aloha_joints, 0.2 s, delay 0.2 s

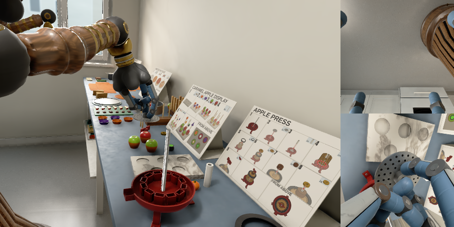R joints 76 73 -93 138 58 -88 100, 563 -295 240, 38 4 -93, 72 -65 26, 0, tips 0 35 121, 25 -4 179, -5 25 179, 18 0 148. L joints -49 -66 103 138 83 -115 138, 216 601 287, 0 0 -100, 71 -71 0, 195, tips 0 110 179, 110 0 179, 0 -110 179, -110 0 179. Torso joints 450. Base. Camera 341 -1059 479, 38 88 -28, 93 -36 9
[-0.847, -1.156, 1.790, 2.417, 1.441, -2.013, 2.402, 1.00, 0.000, 0.110, 0.179, 0.110, 0.000, 0.179, 0.000, -0.110, 0.179, -0.110, 0.000, 0.179, 1.323, 1.272, -1.617, 2.410, 1.016, -1.536, 1.742, 0.00, 0.000, 0.035, 0.121, 0.025, -0.004, 0.179, -0.005, 0.025, 0.179, 0.018, 0.000, 0.148, 0.450, 0.000, 0.000, 0.000]

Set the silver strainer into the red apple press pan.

[-0.849, -1.157, 1.790, 2.417, 1.441, -2.013, 2.404, 1.00, 0.000, 0.110, 0.179, 0.110, 0.000, 0.179, 0.000, -0.110, 0.179, -0.110, 0.000, 0.179, 1.498, 1.322, -1.551, 2.347, 1.140, -1.480, 1.543, 0.00, 0.000, 0.034, 0.122, 0.016, 0.002, 0.175, 0.001, 0.016, 0.175, 0.019, 0.000, 0.147, 0.450, 0.000, 0.000, 0.000]
